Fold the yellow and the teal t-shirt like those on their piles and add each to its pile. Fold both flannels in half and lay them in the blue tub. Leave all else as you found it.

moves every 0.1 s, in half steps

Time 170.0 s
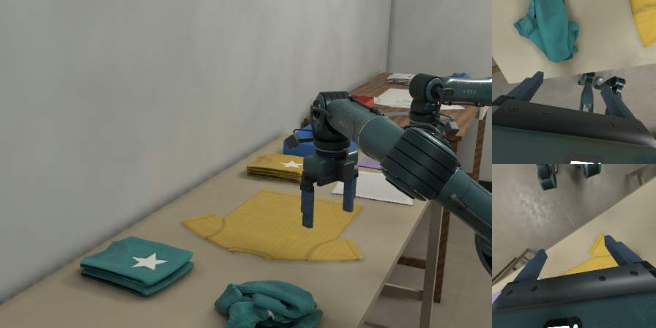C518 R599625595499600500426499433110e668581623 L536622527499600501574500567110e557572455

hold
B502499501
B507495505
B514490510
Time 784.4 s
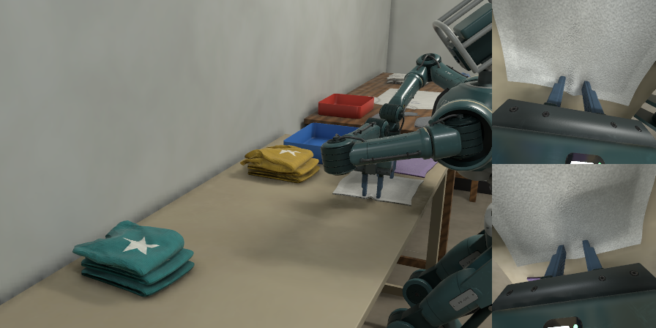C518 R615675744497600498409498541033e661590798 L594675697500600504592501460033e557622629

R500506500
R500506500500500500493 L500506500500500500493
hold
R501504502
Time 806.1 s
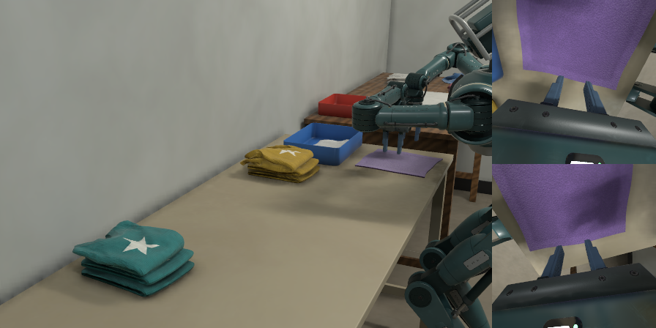C518 R652660811497600498414498552041e707587861 L625659765501600504586501449039e588611698

R500516500 L500518500
R498534501 L500536500
R498544501500498500500 L497546499
R498546501 L497548499
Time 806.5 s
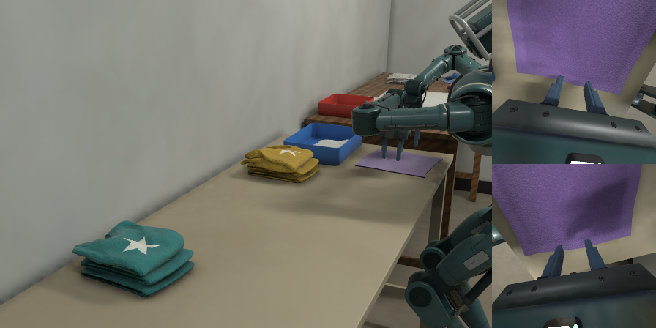C518 R652667811497600498414498551041e705589861 L625667765501600504586501449039e588614698

R498546501 L498548501
R498538501e491526505 L498540501
R500522500e494522502 L500522500501500502500
hold
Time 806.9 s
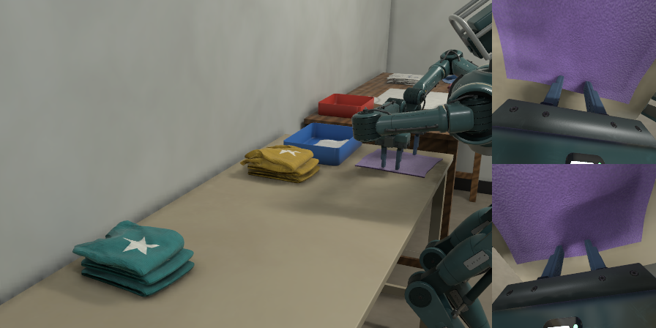C518 R652674811497600498414498551041e703594862 L625674765500600504586502449039e588619697

R498500501 L500500500
hold
R500500500
R500502500 L500504500
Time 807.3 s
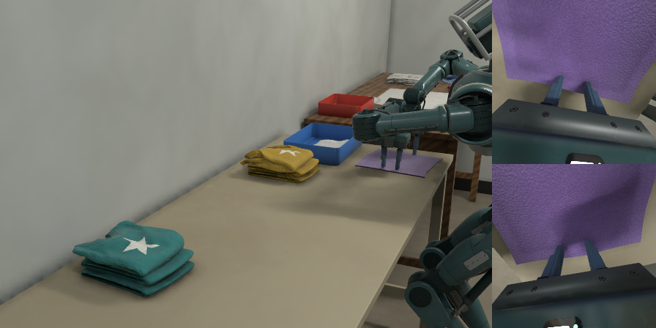C518 R651674811497600498414498551041e703594862 L624674765500600504586502449039e588619698

R500504500 L500506500
R500506500 L500506500
R500506500 L500506500
R500506500500500500497 L500508500
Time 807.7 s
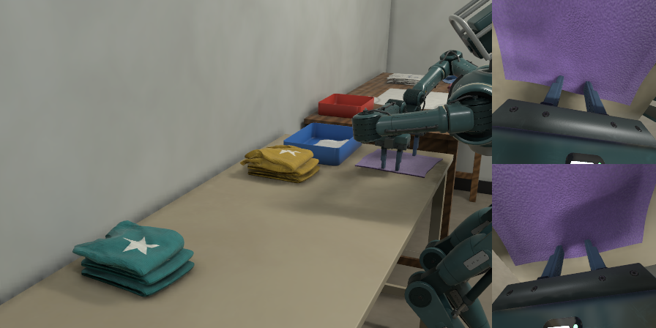C518 R651675811497600498414498551041e703595862 L624675765500600504586502449039e588619697

R500506500 L500508500
hold
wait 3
R500504500500500500495 L500506500500500500494
hold
